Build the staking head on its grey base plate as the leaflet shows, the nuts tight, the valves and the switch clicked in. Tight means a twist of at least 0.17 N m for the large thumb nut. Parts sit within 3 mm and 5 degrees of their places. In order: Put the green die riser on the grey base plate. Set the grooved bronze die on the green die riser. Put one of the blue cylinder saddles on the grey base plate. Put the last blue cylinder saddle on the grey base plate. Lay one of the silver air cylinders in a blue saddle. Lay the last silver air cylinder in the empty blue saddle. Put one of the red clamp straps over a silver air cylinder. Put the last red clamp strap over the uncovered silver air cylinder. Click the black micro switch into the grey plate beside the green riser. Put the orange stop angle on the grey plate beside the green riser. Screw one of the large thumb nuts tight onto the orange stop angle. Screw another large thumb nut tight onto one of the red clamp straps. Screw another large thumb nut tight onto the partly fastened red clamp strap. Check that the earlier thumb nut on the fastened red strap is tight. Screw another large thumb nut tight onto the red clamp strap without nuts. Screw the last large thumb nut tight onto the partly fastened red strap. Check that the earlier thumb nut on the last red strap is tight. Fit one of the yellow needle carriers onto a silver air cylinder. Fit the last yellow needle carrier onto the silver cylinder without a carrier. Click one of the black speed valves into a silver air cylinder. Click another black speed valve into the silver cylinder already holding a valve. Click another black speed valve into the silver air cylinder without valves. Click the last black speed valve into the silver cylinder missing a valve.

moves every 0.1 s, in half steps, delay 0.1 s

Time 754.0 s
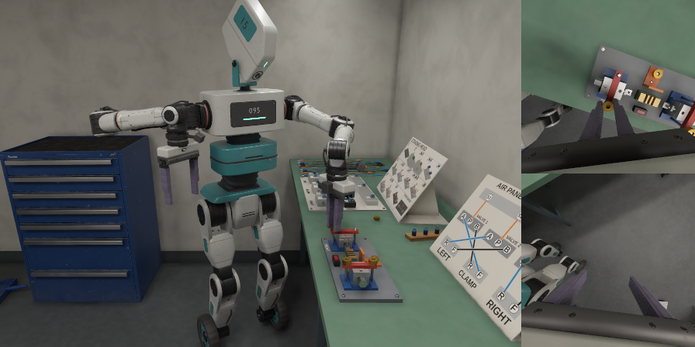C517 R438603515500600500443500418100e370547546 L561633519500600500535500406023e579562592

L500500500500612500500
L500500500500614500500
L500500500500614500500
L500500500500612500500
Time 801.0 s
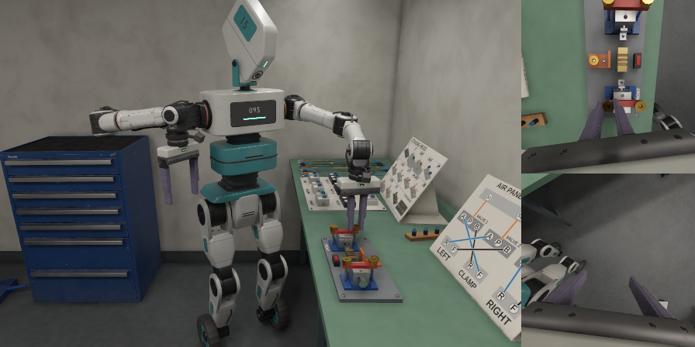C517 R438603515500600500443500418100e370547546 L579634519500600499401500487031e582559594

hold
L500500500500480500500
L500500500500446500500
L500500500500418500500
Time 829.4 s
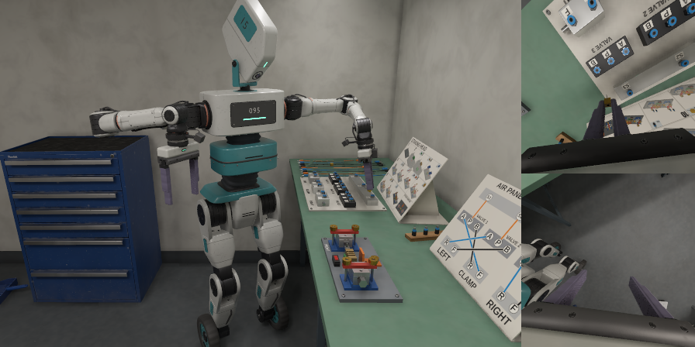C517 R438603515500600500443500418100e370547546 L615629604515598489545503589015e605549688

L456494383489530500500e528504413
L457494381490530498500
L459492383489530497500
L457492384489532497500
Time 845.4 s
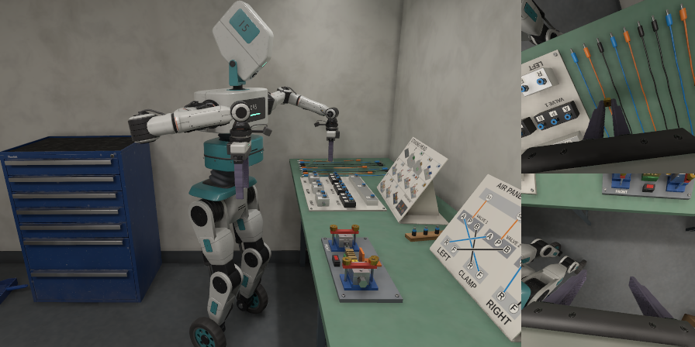C517 R486603528500600500490500401100e412547522 L596633737501600501525499597015e531544769

L485490449499514501500
L490494469499508501500
L498498486
L499500496
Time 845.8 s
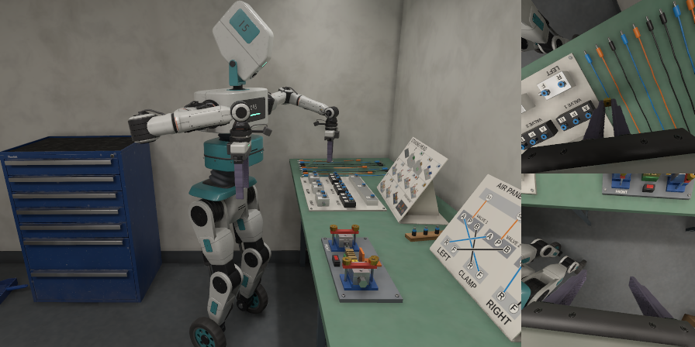C517 R486603528500600500490500401100e412547522 L594631727500600500533500594015e533544768

hold
hold
B500500499
B500500495
B500500487
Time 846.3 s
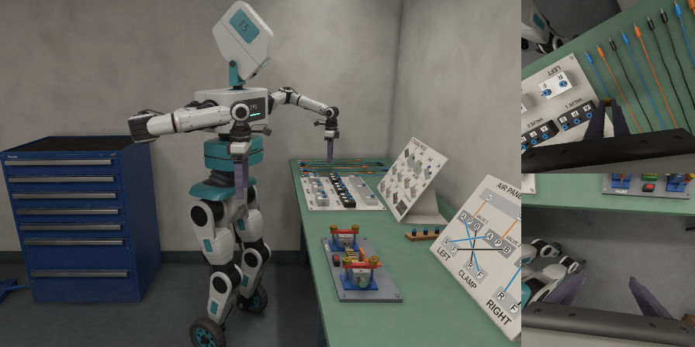C517 R485603528500600500489500401100e411547522 L594631727500600500534500594015e533544768

B500500477
R499500499 L501500499 B500500468
B500500459
B500500451
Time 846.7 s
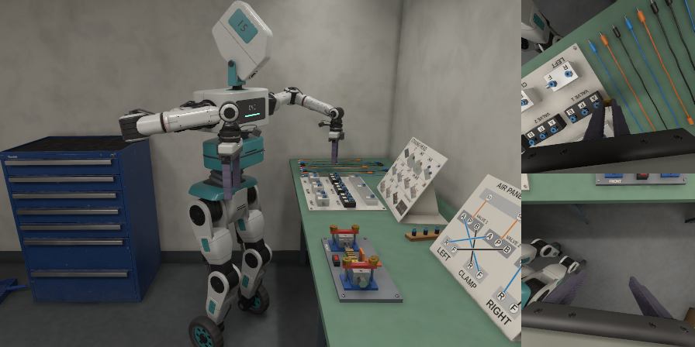C517 R475603526500600500482500402100e403547525 L599631716500600500541500591015e541544763

R499500501 L500500497 B500500444
B500500438
B500500432
R499500499 B500500427
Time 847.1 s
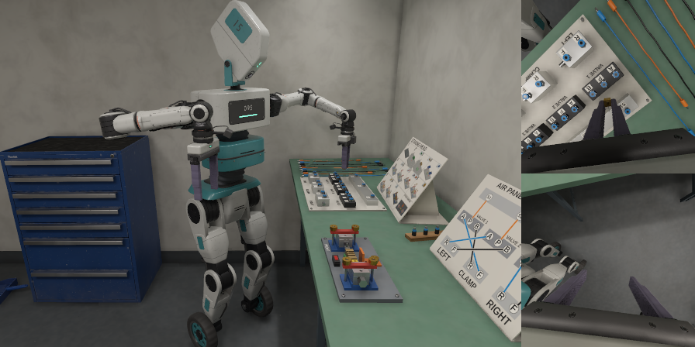C517 R453603526500600500464500407100e382547537 L609631690500600500556500583015e559544748

B500500424
B500500422
B500500421
L501500499499502499500 B500500420
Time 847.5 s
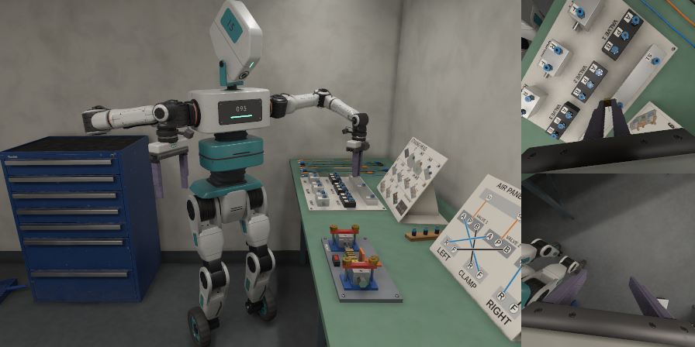C517 R423603531500600500443500418100e358547558 L614631654500600500574500567015e578544722

B500500421
B500500424
B500500428
L499500501 B500500432
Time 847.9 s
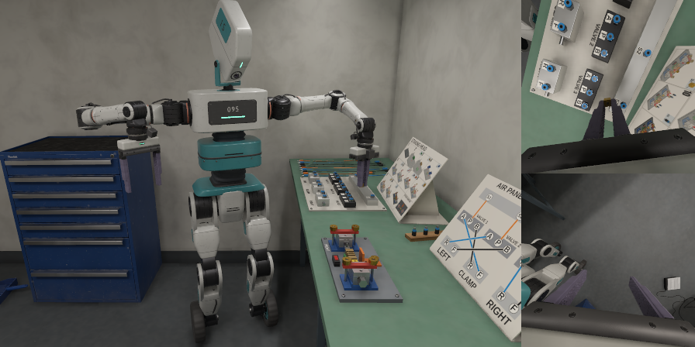C517 R395603544500600500425500433100e338547586 L610631618500600500589500547015e592544692

B500500437
B500500444
L501500501 B500500451
B500500459
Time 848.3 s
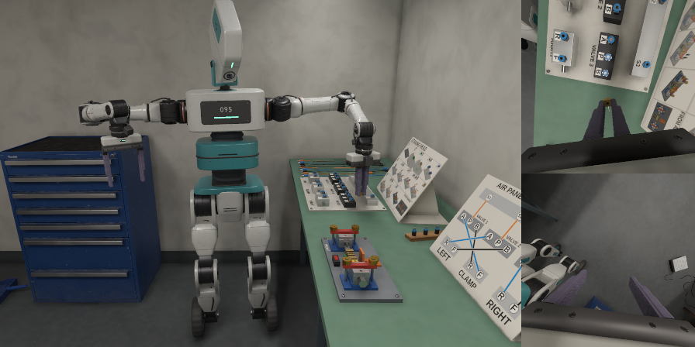C517 R376603558500600500414500448100e328547611 L601631591500600500596500529015e597544666

B500500467
R501500499 B500500476
L501500501 B500500486
R501500499 L503500503500498500500 B501500495
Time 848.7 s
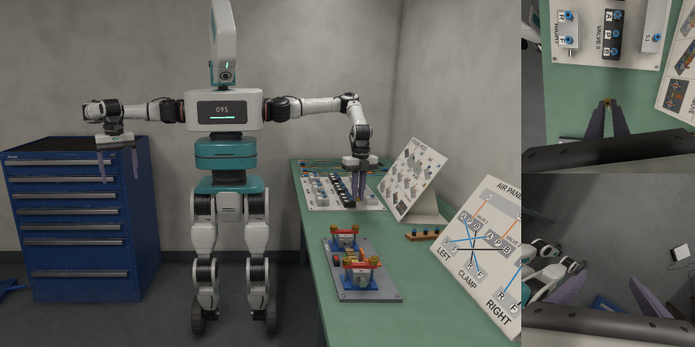C517 R368603566500600500410500457100e324547625 L595631578500600500598500520015e598544652

L501500501 B508500500
B519500501
B531500500
B542500499
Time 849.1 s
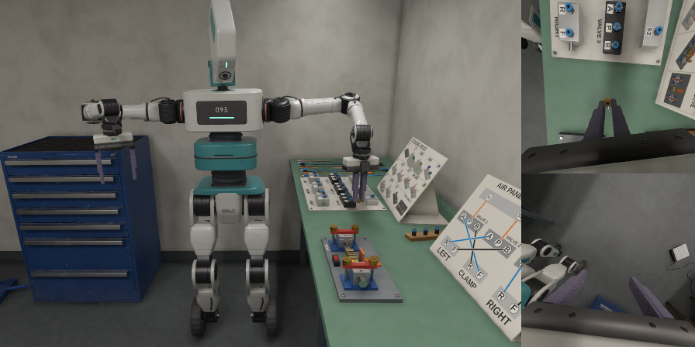C517 R368603561500600499410500457100e324547622 L595631573500600499598500521015e598544647

B552500499
B558500500
B562500500
B562500500
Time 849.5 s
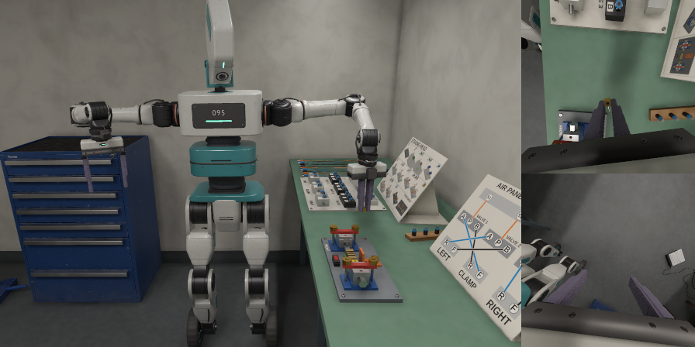C517 R368603537500600500410500457100e324547601 L594631549500600500598500521015e598544625

B561500500
B557500500
B550500499
B541500499
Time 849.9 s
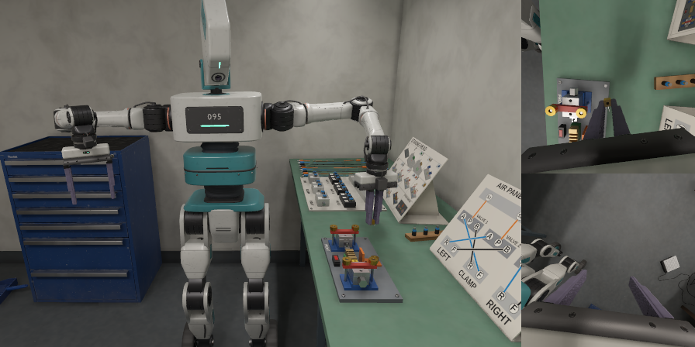C517 R367603511500600500410500457100e324547574 L594631522500600500598500521015e597544598

B530500500
B518500500
hold
hold
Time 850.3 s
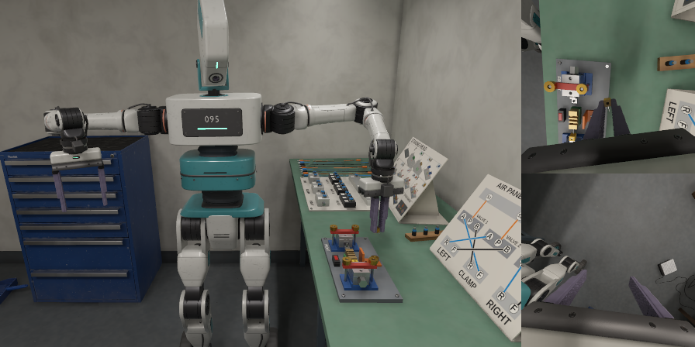C517 R367604499500600500410500457100e324547560 L594631510500600500598500521015e597544584

hold
hold
hold
hold
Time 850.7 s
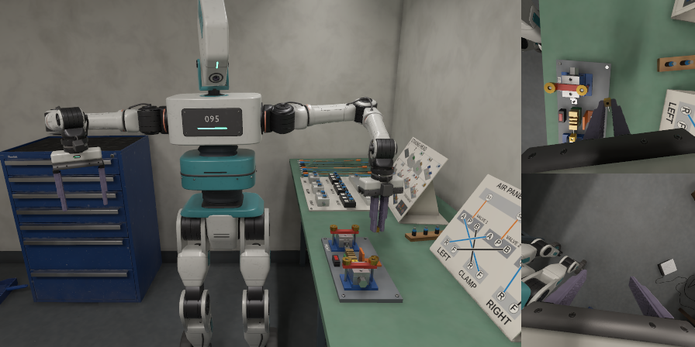C517 R367603500500600500410500457100e324547560 L594631511500600500598500521015e597544584

hold
L483498497500504500500
L462496492500510500500
L437494485500516500500
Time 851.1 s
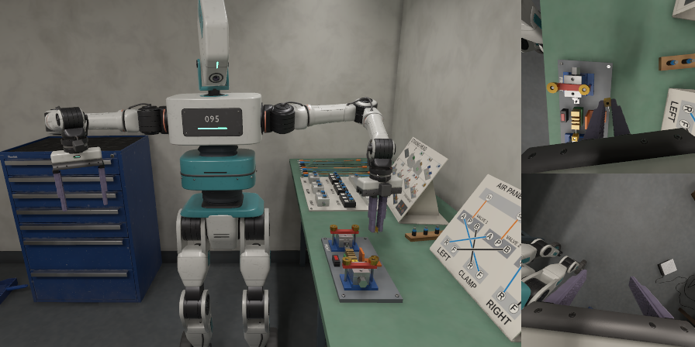C517 R367603500500600500410500457100e324547560 L592631511500600500598500518015e597544584

L417492482501522501500
L417496482501522501500
L428504482500518500500
L451510488500512500500
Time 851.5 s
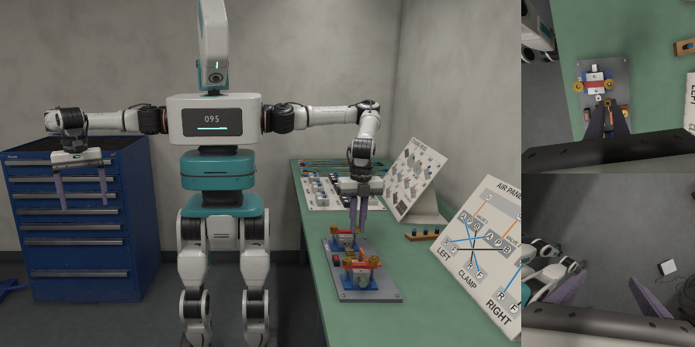C517 R367603500500600500410500457100e324547560 L575630507500600500600500503015e598546577

L472512493501508501500
L487510498
hold
hold
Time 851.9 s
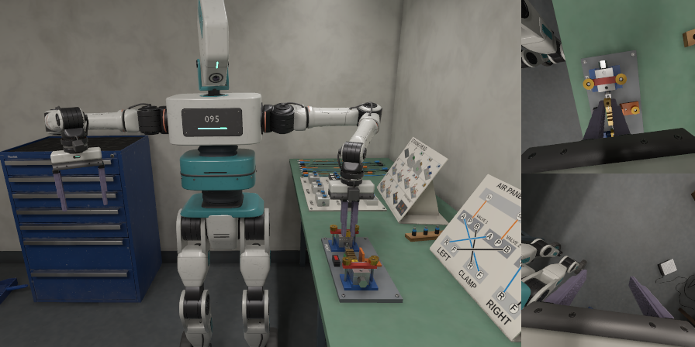C517 R367603500500600500410500457100e324547560 L569632505500600501600500498015e598547572

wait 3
L503498500
hold
L501500501
hold
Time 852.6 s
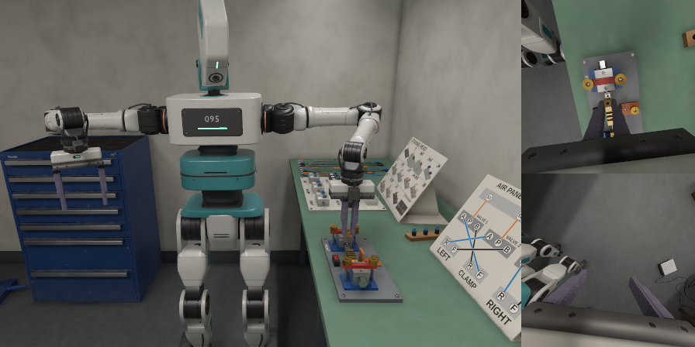C517 R367603500500600500410500457100e324547560 L570632505500600500600500498015e598547573

hold
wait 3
L500512500499498499500
L500524500
L499528499
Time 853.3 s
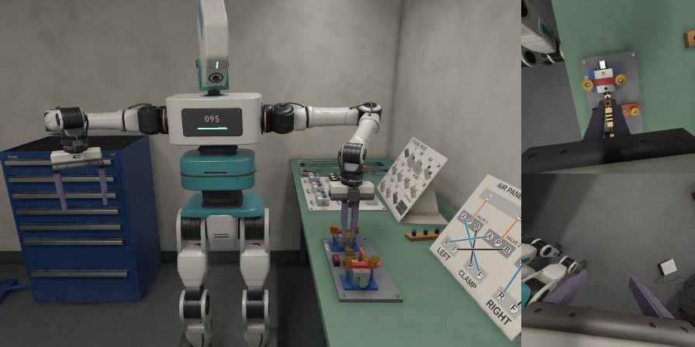C517 R367603500500600500410500457100e324547560 L570634506500600500600500499015e598547573

L500528500
L500522500
L500514500
hold
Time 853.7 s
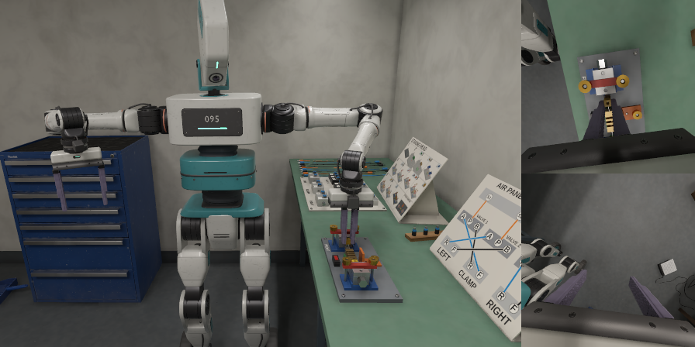C517 R367603500500600500410500457100e324547560 L570639506500600500600500499015e598548571

L500502500
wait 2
L499506501
L499510501
L500512500
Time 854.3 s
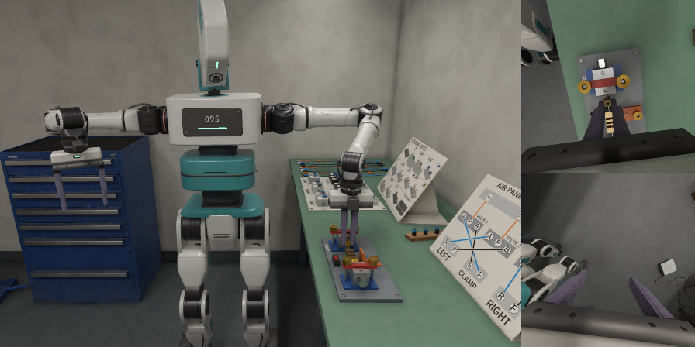C517 R367603500500600500410500457100e324547560 L570640506500600500600500499015e598548571

L500510500
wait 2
L500502500500500500510
L500502500500500500509
hold
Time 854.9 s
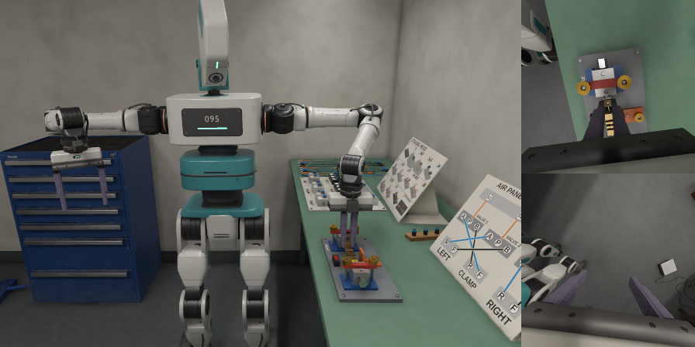C517 R367603500500600500410500457100e324547560 L570642506500600500600500499015e598549570

hold
hold
hold
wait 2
L501480499
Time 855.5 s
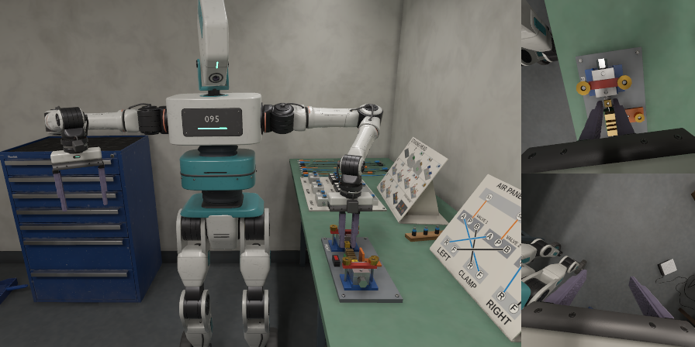C517 R367603500500600500410500457100e324547560 L569642506500600500600500499024e598549570

L506458500500498500500
L528442512500488500500
L556436527500478500506
L584454540501468501500e495484573
